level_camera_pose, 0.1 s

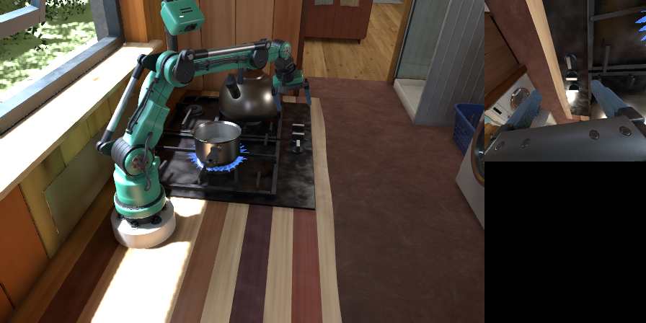R 151 444 962, 29 93 23, -96 27 12, 75. Camera 1529, 1 56 83, 100 -1 0
R538611490529593523404527512075

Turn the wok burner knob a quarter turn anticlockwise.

done
